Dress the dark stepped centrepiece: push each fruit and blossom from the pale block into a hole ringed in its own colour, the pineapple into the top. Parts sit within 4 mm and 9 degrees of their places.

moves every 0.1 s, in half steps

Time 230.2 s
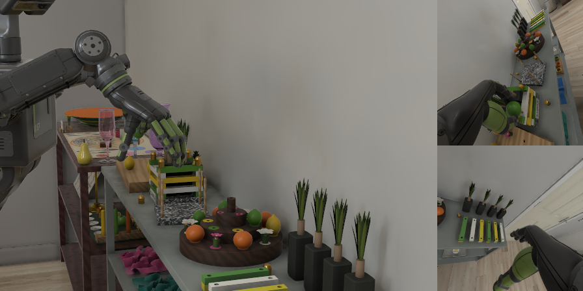C511 R469565554499600500596501474096t515488623i521606624m504606625r487607622l472604602e381547538 L443585767514599505420508560027t514474624i524431625m506432625r489457556l478459551e347560799

L539426433t502473491i498514496m499513495
L549438431t503471489i498515495m499514494
L557452423500502500500i498516495
L557470415
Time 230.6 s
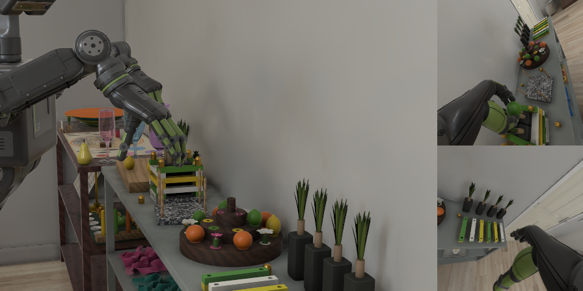C511 R469565554499600500596501474096t515488623i521606624m504606625r487607622l472604602e381547538 L454573751514599505421508561027t515474624i524432625m506432625r489457556l478459551e368553805

L554484409t503470489
L550494405498502500500
L546498403
L544502403
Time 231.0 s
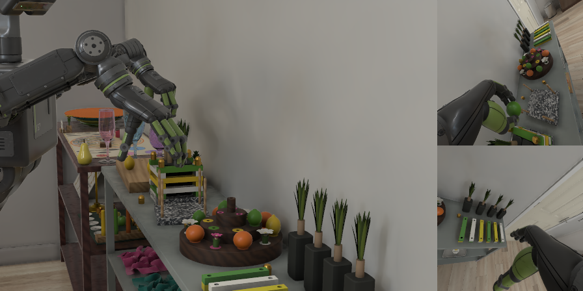C511 R470565554499600500596501474096t515488623i521606624m504606625r487607622l472604602e381547538 L465572730514599504422508562027t515474624i524432625m506432625r489457556l478459551e394545805

L542504403e615462462
L540506403500502498500e609462454
L540506403500502498500e609474442
L538510403t503471490i498515496m500513495e603480434
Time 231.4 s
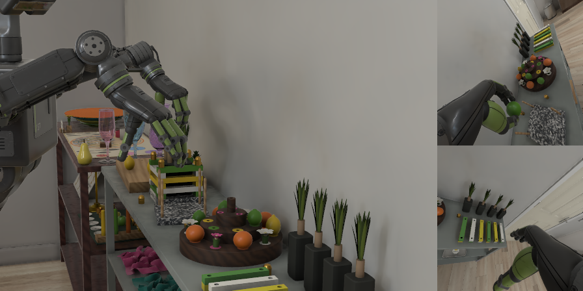C511 R470565554499600500596501474096t515488623i521606624m504606625r487607622l472604602e381547538 L474574709514599504422508563027t515474624i524432625m506432625r489457556l478459551e418538795

L538512401
L538512403500502498500
L536514403
L536516405t502472490i497514496
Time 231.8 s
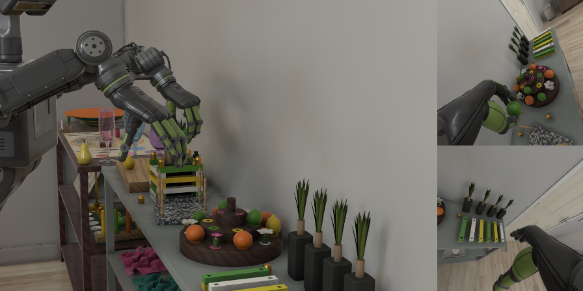C511 R470565554499600500596501474096t515488623i521606624m504606625r487607622l472604602e381547538 L483577687514599505423508563027t515474624i525432625m506432625r489457556l478459551e438535778

L536520405e564500413
L536524405498502500500e556502409
L536526407
L534530409
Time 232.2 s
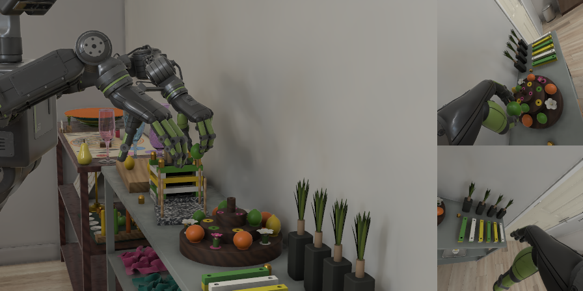C511 R470565554499600500596501474096t515488623i521606624m504606625r487607622l472604602e381547538 L491583666513599504423508564027t514474624i524432625m506432625r489457556l478459551e451536758

L534534409500502498500
L534542413
L531548417e522530410
L525558428e513530424
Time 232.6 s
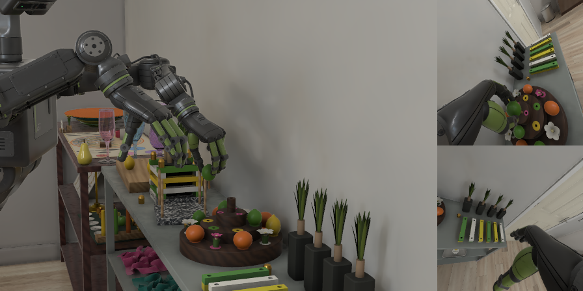C511 R470565554499600500596501474096t515488623i521606624m504606625r487607622l472604602e380547538 L499592647514599505424507564027t514474624i524432625m506432625r489457556l478459551e457542739

L521562446
L513560468
L506552486498502498500
L502538498
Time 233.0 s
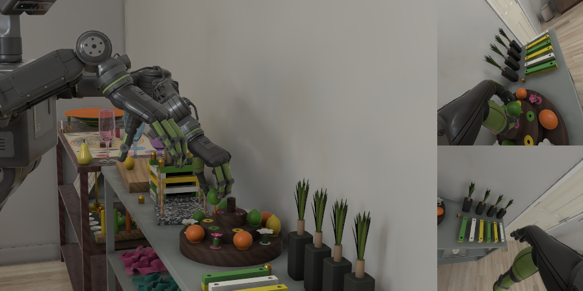C511 R470565554499600500596501474096t515488623i521606624m504606625r487607622l472604602e381547538 L501604640514599504424508565027t514474624i524432625m506432625r489457556l478459551e459549729

L498526502
L498516504
L498510502
L498504502
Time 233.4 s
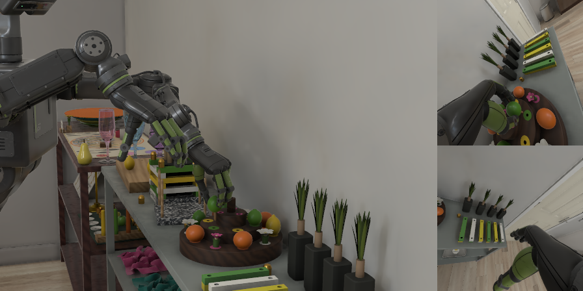C511 R470565554499600500596501474096t515488623i521606624m504606625r487607622l472604602e381547538 L502609640514599504424508565027t514474624i524432625m506432625r489457556l478459551e459552729

hold
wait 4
L496496504
hold
L498496504
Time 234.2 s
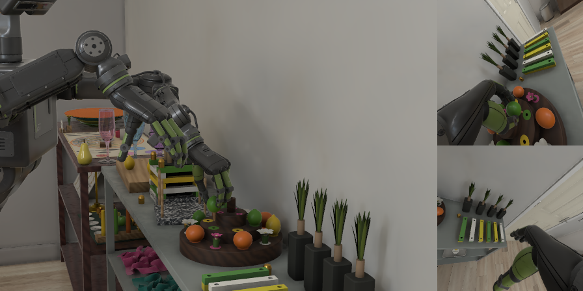C511 R470565554499600500596501474096t515488623i521606624m504606625r487607622l472604602e381547538 L501609641514599504425508565027t514474624i524432625m506432625r489457556l478459551e459552729

hold
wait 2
L496502504
L496506504
L496510504
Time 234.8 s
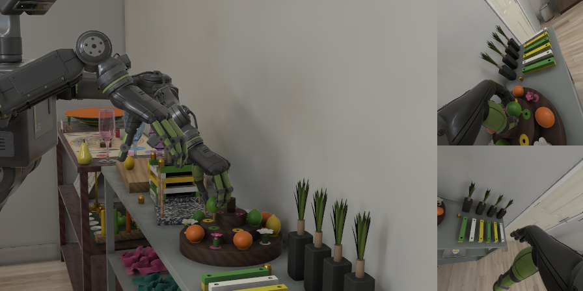C511 R470565554499600500596501474096t515488623i521606624m504606625r487607622l472604602e381547538 L501609641514599504425508565027t514474624i524432625m506432625r489457556l478459551e459552730

L498508504
L498510502
L498510502
L498510502
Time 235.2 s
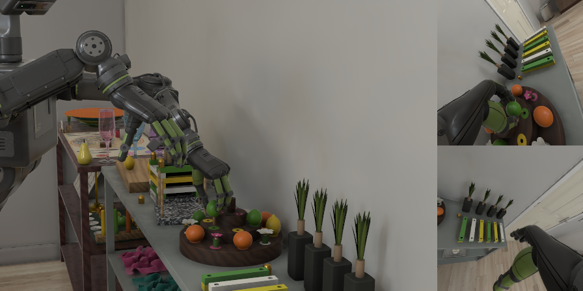C511 R470565554499600500596501474096t515488623i521606624m504606625r487607622l472604602e381547538 L501612641514599504425509565027t514474624i524432625m506432625r489457556l478459551e458554729

L498508502
L498508502
L498508502e500500494
L498510502
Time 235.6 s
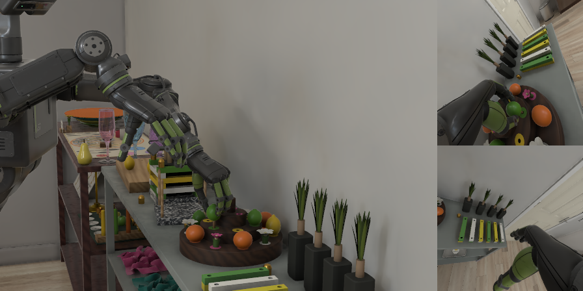C511 R470565554499600500596501474096t515488623i521606624m504606625r487607622l472604602e381547538 L501614641514599504424508565027t514474624i524432625m506432625r489457556l478459551e458555729

L500508502
L500510504
L500512504
L500512504
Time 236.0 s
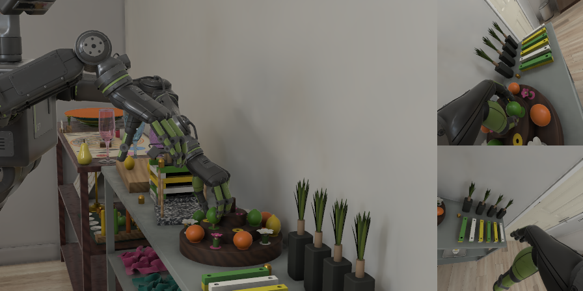C511 R470565554499600500596501474096t515488623i521606624m504606625r487607622l472604602e380547538 L501616641514599504425509565027t514474624i524432625m506432625r489457556l478459551e458556729

L498512502
L498512502
L498512502
L500512502
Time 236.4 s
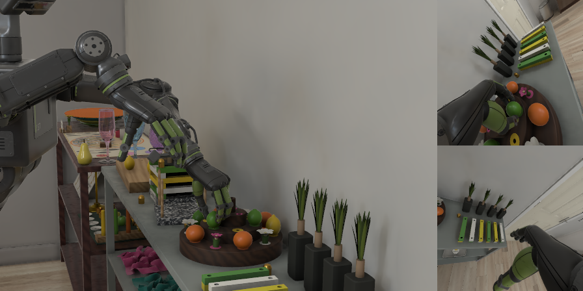C511 R470565554499600500596501474096t515488623i521606624m504606625r487607622l472604602e381547538 L501619641514599504424508565027t514474624i524432625m506432625r489457556l478459551e458558729

L500512502
hold
L498498502
hold
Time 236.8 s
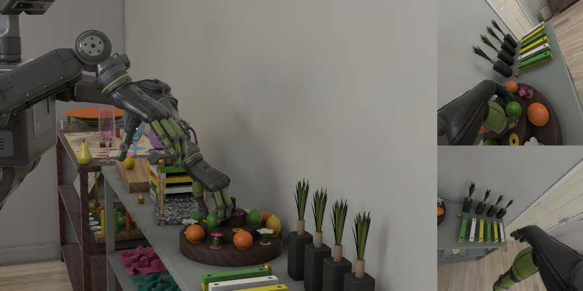C511 R469565554499600500596501474096t515488623i521606624m504606625r487607622l472604602e381547538 L501619641514599504424509565027t514474624i524432625m506432625r489457556l478459551e458558728

hold
hold
hold
hold
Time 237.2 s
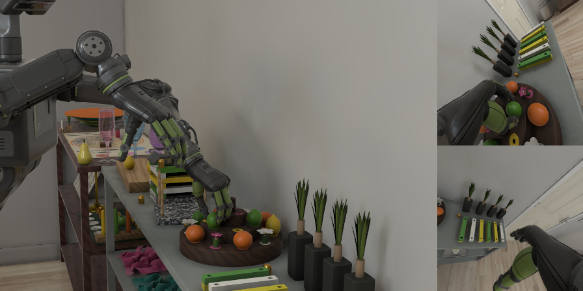C511 R470565554499600500596501474096t515488623i521606624m504606625r487607622l472604602e381547538 L501619641514599504424508565027t514474624i524432625m506432625r489457556l478459551e458558729

L498498504500498500500t501484496i499508498m500507498
Lt500498500i500501500m500501500
Lt500502500i500498500m500498500
Lt500504500i500496500m500496500
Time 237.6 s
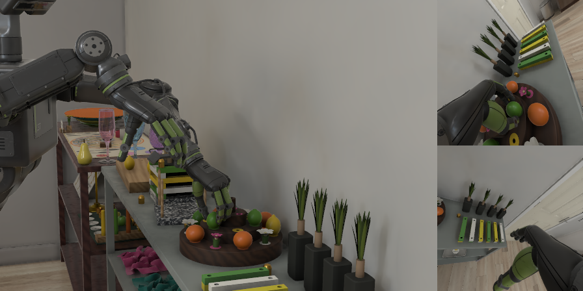C511 R470565554499600500596501474096t515488623i521606624m504606625r487607622l472604602e381547538 L501619641514599504424508564030t514475624i524430625m506431625r489457556l478459551e458558729

Lt500510500i500491500m500491500r500501502l500500502
L498496502t501509500i500491500m500491500r500502504l500500503
L498488500t501505500i500496500m500496500r501503505l500501503
L498476500r500501506l501502505
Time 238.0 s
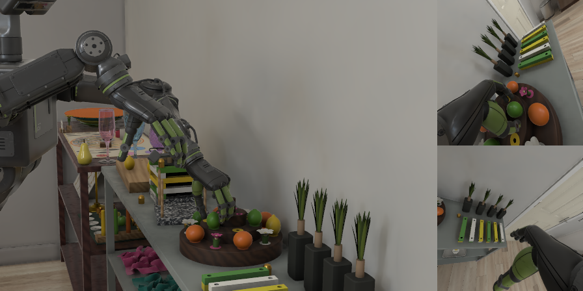C511 R470565554499600500596501474096t515488623i521606624m504606625r487607622l472604602e380547538 L501619641514599504424508564048t515484624i524421625m506422625r490459559l478459554e458558729

L498464502i500502500r500500504l501501503
L500454504r500499504l500500503
L496442516500498500500r500500502l500500502
L489432532500496500500r500500502
